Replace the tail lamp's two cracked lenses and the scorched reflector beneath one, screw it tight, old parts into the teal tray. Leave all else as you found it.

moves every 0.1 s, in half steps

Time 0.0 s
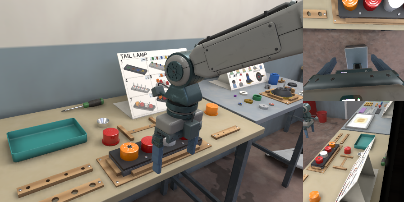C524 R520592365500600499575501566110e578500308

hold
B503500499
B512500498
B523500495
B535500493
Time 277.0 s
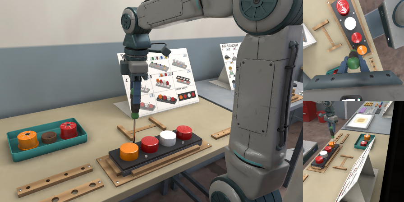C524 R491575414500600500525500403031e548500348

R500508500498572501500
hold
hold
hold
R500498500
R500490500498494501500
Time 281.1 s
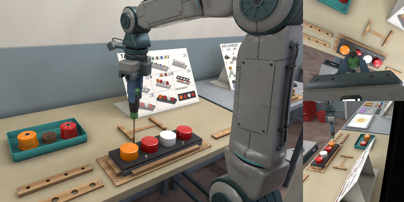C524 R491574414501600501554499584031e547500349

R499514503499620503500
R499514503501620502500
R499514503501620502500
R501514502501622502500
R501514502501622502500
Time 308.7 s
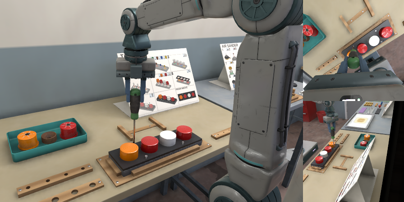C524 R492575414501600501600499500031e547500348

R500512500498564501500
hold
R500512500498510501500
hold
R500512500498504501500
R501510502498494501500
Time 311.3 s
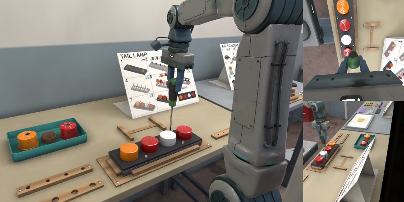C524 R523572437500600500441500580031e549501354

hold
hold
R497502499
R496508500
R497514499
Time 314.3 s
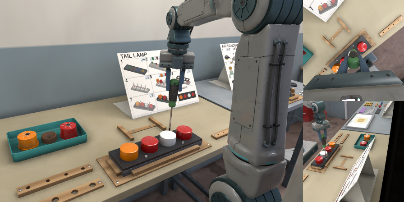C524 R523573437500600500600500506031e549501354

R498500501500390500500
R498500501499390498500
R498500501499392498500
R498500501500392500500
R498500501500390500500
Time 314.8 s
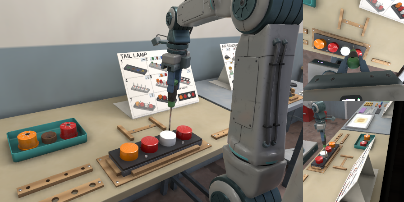C524 R523573437500600500547500588031e549501354

R499498498500390500500
R499500498500390500500
R499500498500390500500
R499500498499392498500
R500500500501392497500
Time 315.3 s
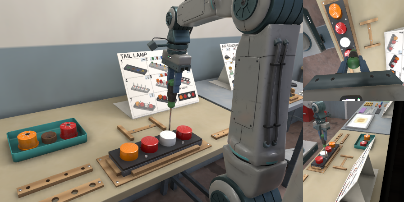C524 R523573437500600500458500591031e549501354

R500500500500390500500
R501500497500398500500
R499508498500436500500
R500516500500484500500
R501514502500546500500
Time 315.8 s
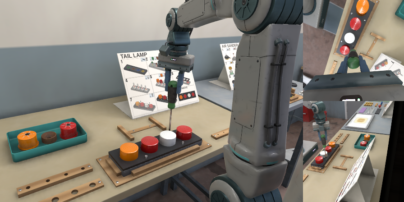C524 R523574437500600500412499548031e549501354

R499510503501594502500
R499510503500614500500
R499510503500618500500
R500510500501620502500
R500510500501620502500
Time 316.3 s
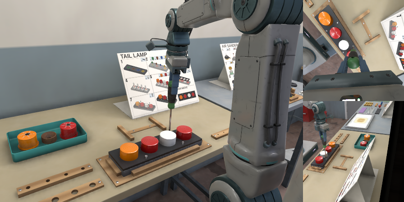C524 R523574437500600501498499600031e549501354

R500510500499620503500
R498510501499620503500
R498510501499620503500
R500510500499620503500
R500510500499620503500
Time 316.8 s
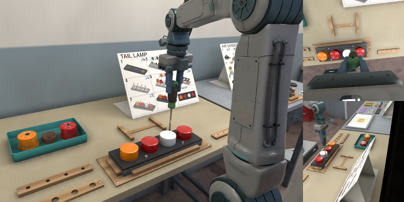C524 R523574437501600500588499547031e549501355

R500510500501620502500
R500510500501620502500
R500510500501620502500
R500510500502620503500
R500510500502620503500
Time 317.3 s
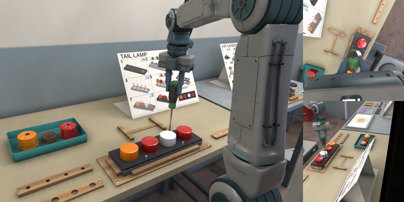C524 R523574437501600500582499442031e548501355

R500510500501620502500
R500510500501620502500
R499510498501620502500
R498510497501620502500
R496510498501620502500
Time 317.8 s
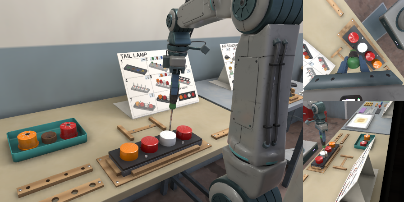C524 R523574436500600500485500401031e549501354

R496510498501612502500
R497510499501570502500
R498510501498526501500
R498510501498506501500
R500510500
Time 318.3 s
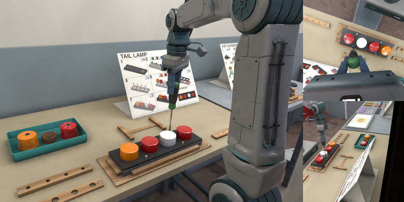C524 R523574436500600500446500416031e549501354

R500508500
R500500500
R500490500498494501500
R500488500500452500500
R503494501500408500500
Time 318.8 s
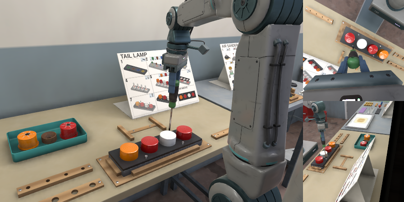C524 R523573436500600500468500405031e549501354

R503500501500388500500
R501500502499384498500
R501500502499382498500
R501500502499382498500
R501500502497382499500
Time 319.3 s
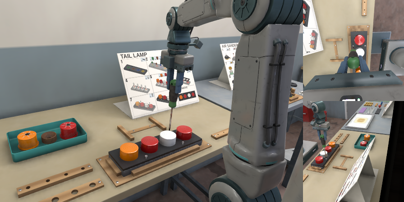C524 R523573437501600500570499428031e549501354

R501500502499382498500
R499500503500382500500
R498498501500382500500
R499500503499382498500
R499500503499382498500
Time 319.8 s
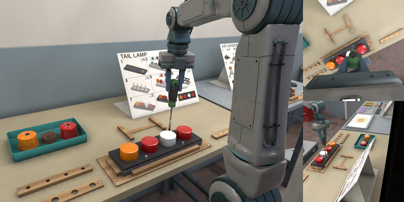C524 R523573437501600500595499530031e549501354

R498500501499384498500
R497500499500384500500
R497500499500382500500
R500500500499382498500
R500500500499382498500
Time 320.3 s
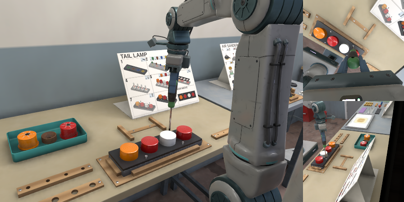C524 R523573437500600500517499599031e549501354

R499500498500382500500
R499498498500382500500
R499498498499382498500
R499500498499382498500
R499502498500390500500
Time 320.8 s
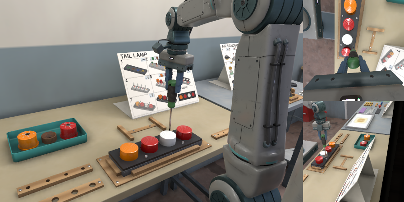C524 R523573437500600500420500560031e549501354

R501508497500432500500
R500516500500484500500
R501514502500544500500
R501510502500592500500
R499510503500614500500
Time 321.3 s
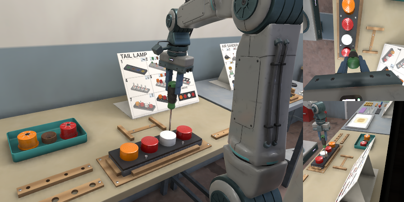C524 R523575437500600501437499578031e549501354

R499510503500620500500
R500510500501620502500
R500510500501620502500
R500510500499620503500
R498510501499620503500
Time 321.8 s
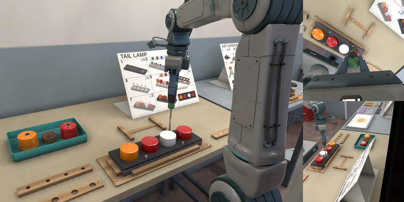C524 R523575437501600501541499591031e549501354

R498510501499620503500
R500510500499620503500
R500510500500620504500
R500510500502620503500
R500510500501620502500
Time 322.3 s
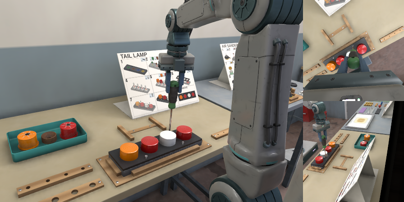C524 R523575437501600500600499505031e549501354

R500510500499620503500
R500510500502620503500
R500510500501620502500
R500510500501620502500
R499510498501620502500
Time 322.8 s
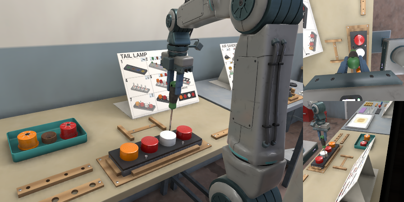C524 R523575437501600499549499413031e548501355

R499510498501620502500
R498510497501620502500
R496510498501620502500
R496510498501612502500
R497510499500572500500
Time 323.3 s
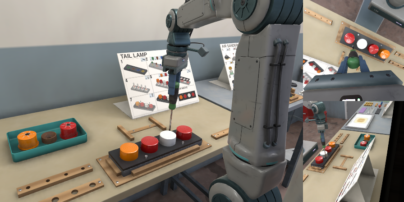C524 R523575436500600500450500413031e549501354

R498510501498528501500
hold
hold
R500500500
R500492500500494500500
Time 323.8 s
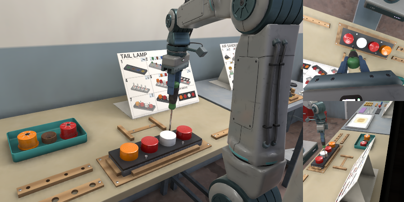C524 R523574436500600499446500416031e549501354

R502490499500452500500
R502494499500408500500
R503498501498388501500
R501500502497382499500
R501500502499382498500
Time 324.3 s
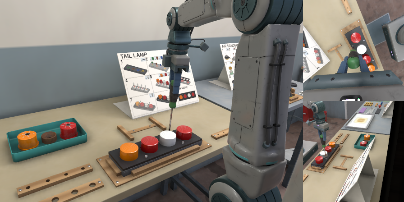C524 R523573437500600499533499405031e549501354

R501500502500382500500
R501500502500382500500
R502500503499382498500
R499500503499382498500
R499500503499382498500
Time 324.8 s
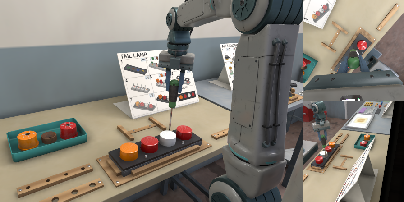C524 R523574437501600500599499486031e549501354

R498498501500382500500
R498500501500384500500
R498500501499384498500
R498500501499382498500
R498500501499382498500
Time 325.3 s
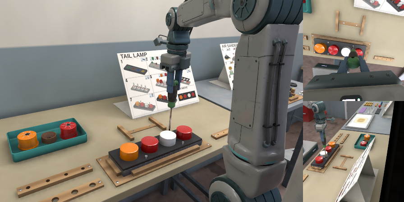C524 R523574437501600500566499575031e549501354

R500500500500382500500
R499500498500382500500
R497498499500382500500
R497500499499382498500
R499500498499382498500
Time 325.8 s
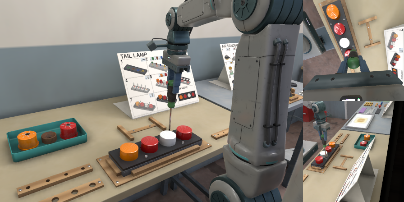C524 R522574437500600500452500588031e549501354

R501500497500382500500
R501500497500390500500
R501508497500432500500
R500516500500484500500
R500512500500544500500
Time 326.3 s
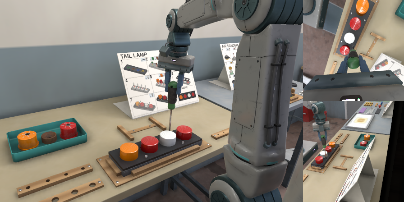C524 R523575437499600501410499544031e549501354

R499510503500592500500
R499510503498616501500
R499510503498620501500
R500510500501620502500
R500510500501620502500
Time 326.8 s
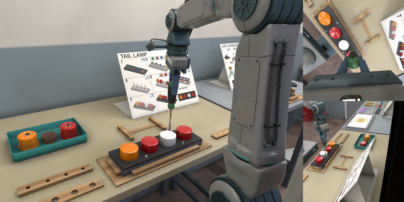C524 R523575437500600501498499600031e549501354

R500510500499620503500
R498510501499620503500
R498510501499620503500
R498510501499620503500
R501512502499620503500
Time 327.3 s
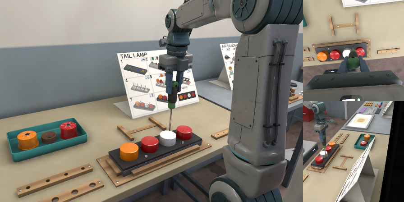C524 R523575437501600501583499556031e549501355

R500512500499620503500
R500512500501620502500
R500512500501620502500
R500512500502620503500
R500512500502620503500
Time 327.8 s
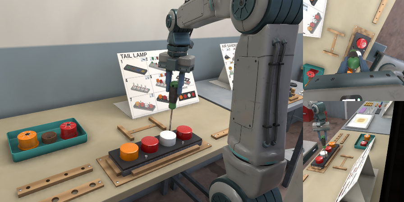C524 R524575437501600500582499442031e548501355

R500512500501620502500
R499512498501620502500
R499512498501620502500
R497512499501620502500
R496512498501620502500
